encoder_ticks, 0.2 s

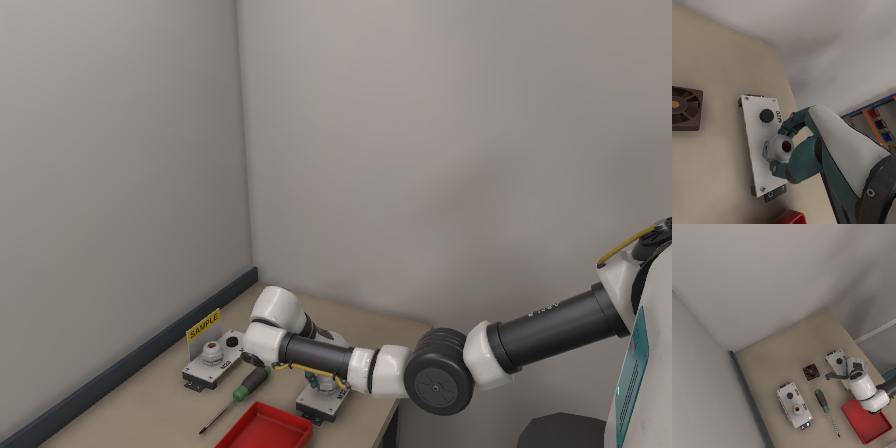R joints 46 -8 43 -35 -113 126, 524 -252 54, -1 0 -100, -60 -80 1, 41, tips 15 19 124, 24 75 125, 6 75 125, -10 43 56, -22 42 51. Torso joints 430. Base. Camera 147 416 693, 44 -82 -37, -88 -48 1
2570,1959,2538,1653,759,3486,41,15,19,124,24,75,125,6,75,125,-10,43,56,-22,42,51,430,0,0,2048

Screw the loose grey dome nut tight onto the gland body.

2566,1958,2547,1651,761,3481,56,16,9,124,24,85,125,6,85,125,-10,43,59,-22,42,54,430,0,0,2048
